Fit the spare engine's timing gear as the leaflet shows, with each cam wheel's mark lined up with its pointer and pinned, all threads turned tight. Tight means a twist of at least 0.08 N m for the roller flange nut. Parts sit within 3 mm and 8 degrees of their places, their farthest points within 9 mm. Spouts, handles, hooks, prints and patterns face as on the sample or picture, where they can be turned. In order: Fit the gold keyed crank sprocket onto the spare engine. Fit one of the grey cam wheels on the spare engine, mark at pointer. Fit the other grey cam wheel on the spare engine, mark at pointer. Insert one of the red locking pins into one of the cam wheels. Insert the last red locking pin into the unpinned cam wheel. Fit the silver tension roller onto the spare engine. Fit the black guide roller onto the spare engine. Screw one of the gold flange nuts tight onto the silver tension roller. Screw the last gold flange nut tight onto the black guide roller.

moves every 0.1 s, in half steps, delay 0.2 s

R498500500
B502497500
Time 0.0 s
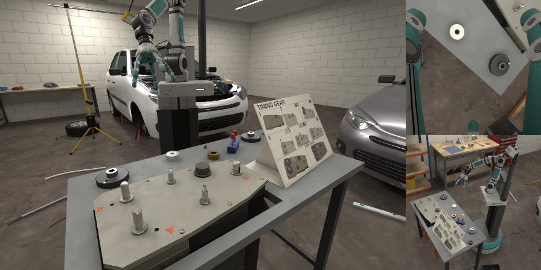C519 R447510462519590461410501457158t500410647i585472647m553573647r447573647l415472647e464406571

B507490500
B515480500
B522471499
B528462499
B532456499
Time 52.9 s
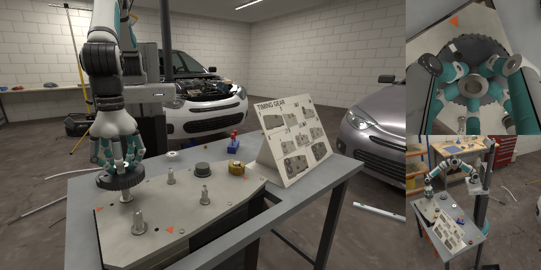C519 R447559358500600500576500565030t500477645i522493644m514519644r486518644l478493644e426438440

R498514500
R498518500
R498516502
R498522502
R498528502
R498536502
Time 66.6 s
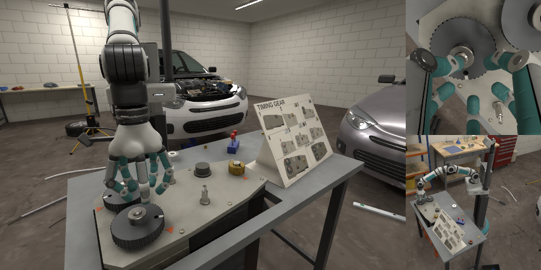C519 R468561339503600494577502564047t500469646i531490647m518526647r482525647l470490647e435459430

R541498589482520487500t500508497i489504495m494491495r507491495l511504495
R547496598482522485500t500500501i500500501m501501501r500501501l500500501
R550496605487524483500t500505499i493502498m495494498r505493497l508502497
R551498609493524484500t500496502i507498503m504505503r496506503l493498503
R553498611497524485500
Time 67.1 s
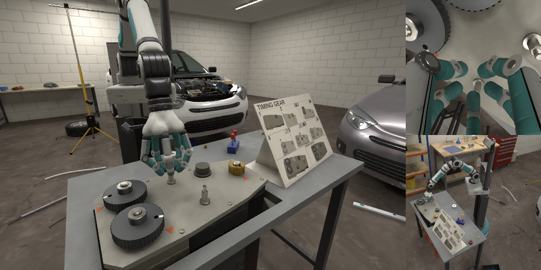C519 R481561364514596475589499546034t500474645i523493645m514520645r486519645l477493645e438434448

R553498609503524486500r496505502l494498502
R553498609508524487500
R554496607510524488500
R554496607512524488500
R553496609512522488500
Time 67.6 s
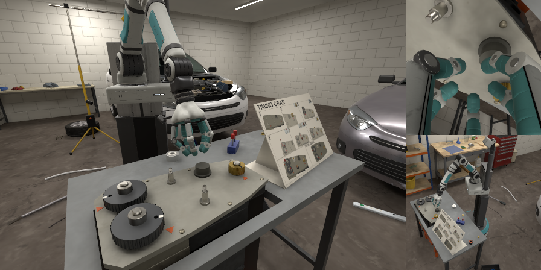C519 R497561393519595474596487524041t500472646i527491646m517523646r483523646l473491646e443424463

R553496609514522488500
R554496607514524488500
R556498608514524490500
R556496608514524490500
R554496607514524490500
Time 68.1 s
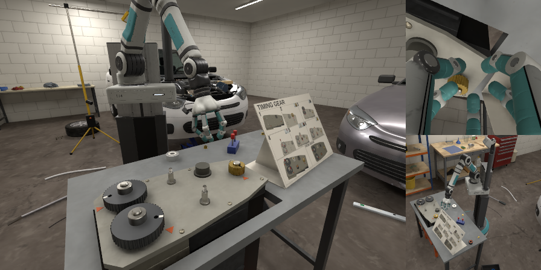C519 R512560423524595480597476500041t500472646i528491646m517523646r483523646l472491646e448420475

R554496607516524493500
R555496610516522493500
R552500605516522493500
R546506594513520494500
R536516572511516496500
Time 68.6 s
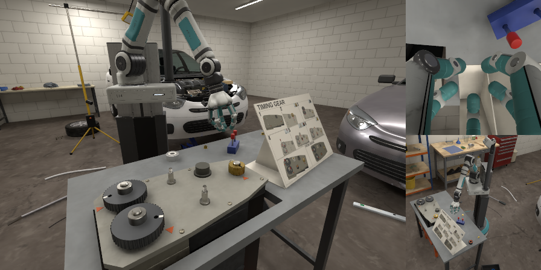C519 R527560452526596487593471476041t500472646i528491646m517523646r483523646l472491646e454419486

R519524540507508497500
R506524513
R500512502502500498500
hold
hold
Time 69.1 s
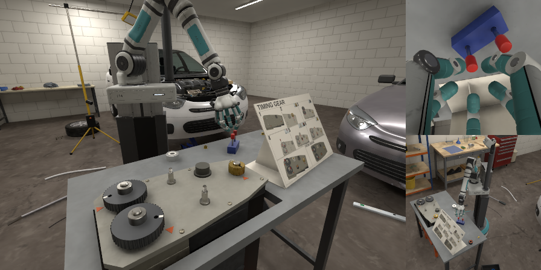C519 R532565462527596490590471467041t500472646i528491646m517523646r483523646l472491646e459422489

hold
hold
R498498500
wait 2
R500510498
R500522498t500503500i496501500m498497500r502497500l504501500
R502534498500502500500t500504500
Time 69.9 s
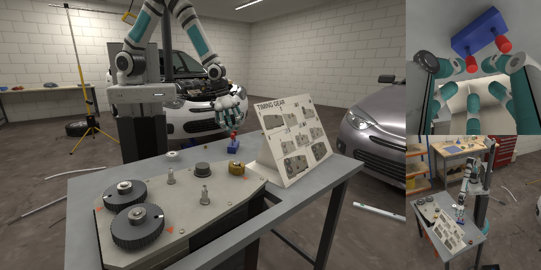C519 R532565462527596490590471467041t500472646i528491646m517523646r483523646l472491646e459422489

R504536499i496501500m497497500r503496500
R504530501t500504500i496501500m497497500r503496500l504502500
R500518500t500504500i496501500m497497500l504502500
R498508500t500503499i495501498m498496498r503496498l505502498
Rt500500501i499500500m500499500r501499500l501500500
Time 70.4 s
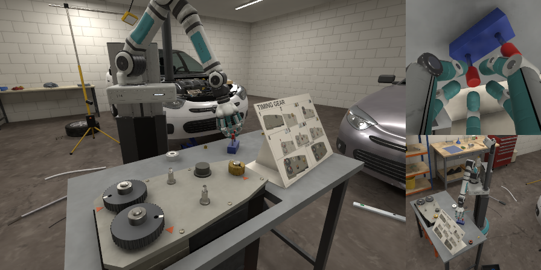C519 R534574461527596490590471467031t500476646i523493646m514519646r486519647l477492646e465428486

Rt500501500i498501499m499498499r501498499l502500499
Rt500505498i493503497m495494497r505493497l508502497
Rt500502500i499501501m499500501r501499501l501500501
Rt500503501i498501502m499499502r501498502l502501502
Ri500500502m500500502r500499502l500500502
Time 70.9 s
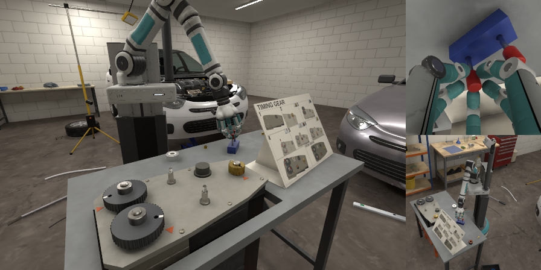C519 R534575461527596490590471467019t500481645i517495644m510514644r490513645l484494644e466428486

Rt500504501i496501501m498497501r502497501l503501501
Rt500505500i495501500m497496500r504496500l505502500
Rt500506500i495501500m497496500r504496500l505502500
Rt500500499i499500499m500499499r501499499l506502499
Rt500505498i494502497m496494497r504494496l505502497
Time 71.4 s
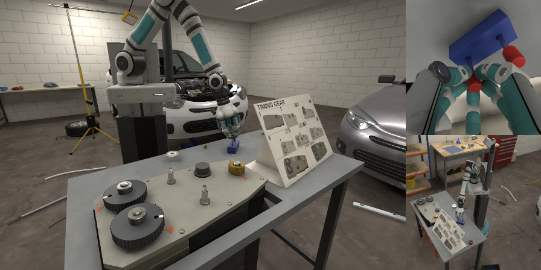C519 R534575461527596490590471467016t500484647i516495647m510514647r491513648l485495647e466428486

Rt500510494i486505492m491488492r509487491l513504492
Rt500516491i478507486m487482487r513482486l519506487
Rt500514492i480506488m488484488r512483488l517505489
Ri481506488l517505489
Rm489484488r513484488
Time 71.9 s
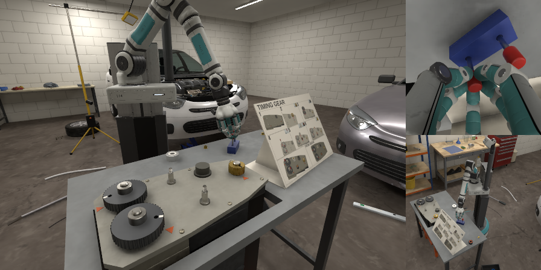C519 R534575461527596490590471467013t500486647i514496647m509513647r491511647l487496646e466428486

Rt500514492i480506488
Ri480506487m488483487r513484487l518506488
hold
R498496502t500515491i479507486r514483486l519506487
R498486502m488482486
R498470500m487482486
R498448500
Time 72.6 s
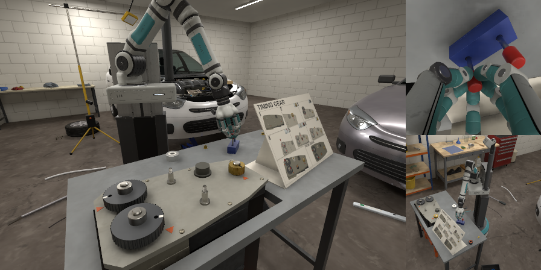C519 R534574461527596490590471467013t500486647i514496647m509512647r492511647l487496646e465428486

R494434497
R481438482500506500500
R462450461500512500500
R442468437500518500500
R429480422500522500500
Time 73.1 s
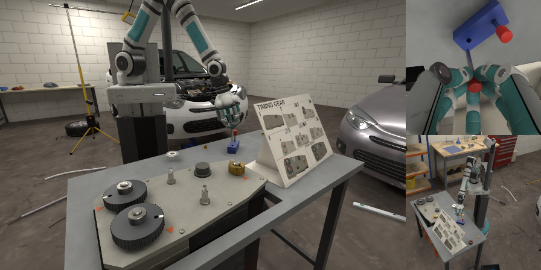C519 R531561458527596489589471464013t500486647i514496647m509512647r492511647l487496646e457421489

R422488415500524502500
R422488413498524502500
R420488414498524502500
R420486414498524500500
R420488414500524500500
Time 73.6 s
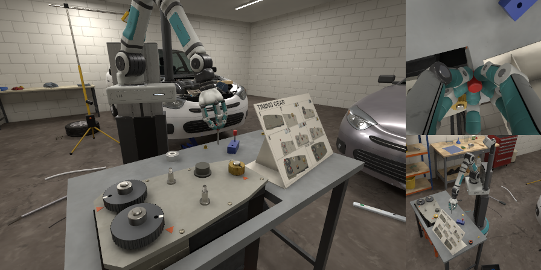C519 R510556434524596483578471445013t500486647i514496647m509512647r492511647l487496646e444416482

R422486413500524502500
R422486413498526502500
R420486414498526502500
R420486414498524502500
R422486415498524502500
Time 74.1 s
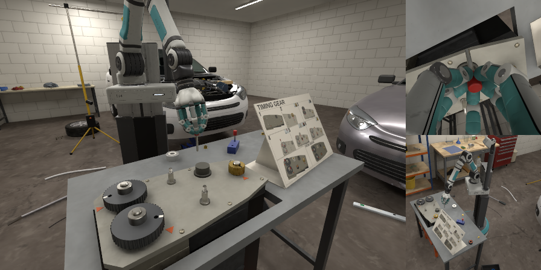C519 R489553410519596478564471429013t500486647i514496647m509512647r492511647l487496646e435415475

R422488415498524500500
R420488414498524500500i478506485m488481486r515484486
R420486414498524500500
R422486413500524500500
R422486415502526500500
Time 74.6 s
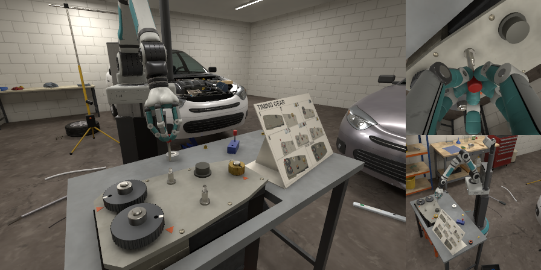C519 R470550389514596474548471417013t500486647i514496647m509512647r492511647l487496646e430416469

R422486415504526503500
R422486415504524503500
R422488415504522501500
R429496424504520501500
R442506439504518501500
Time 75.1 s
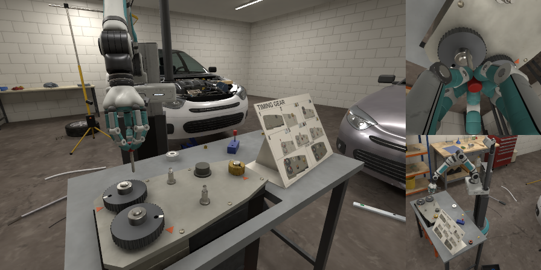C519 R447547362507597475526474407013t500486647i514495647m509512647r492511647l487496646e422423456

R466516463502512500500
R486522487
R496514499
R498504502498500502500
hold
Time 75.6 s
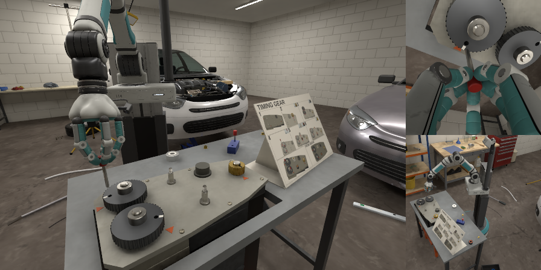C519 R439551353505597477518477404013t500486647i514495647m509512647r492511647l487496646e420428448

Rt501515491i478507486m487482486r514484487l519505488
hold
hold
R499498504
hold
hold
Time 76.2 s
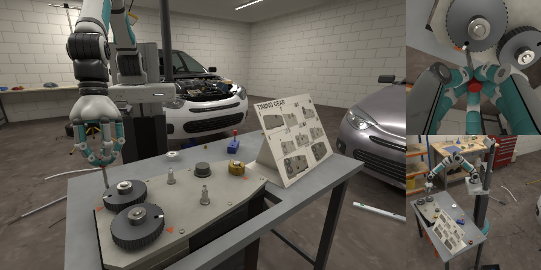C519 R439551353504597476518476405013t500486647i514495647m509512647r492511647l488496646e421428448

R498496502
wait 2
R498510502500500498500
R498520502
R498526502498500498500
R498524502
